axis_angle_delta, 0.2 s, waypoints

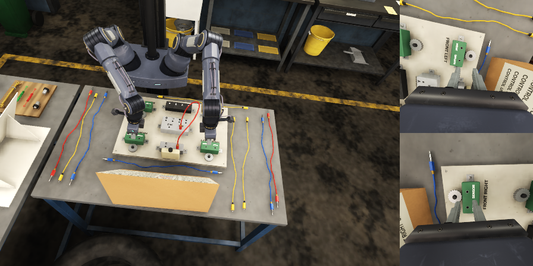R 565 -4 82, 0 -13 -99, -100 -2 0, 28. L 603 359 149, 0 9 -100, 100 6 1, 28. Base. Camera 1240 240 1108, -57 6 -82, -4 99 10

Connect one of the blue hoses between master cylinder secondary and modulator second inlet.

right position: 0.1 0.3 0.0; rotation: -0.94 0.34 0.06 0.2
left position: 0.1 0.3 -0.1; rotation: -0.81 0.57 0.12 0.1
base: 1.3 4.5 -3.4
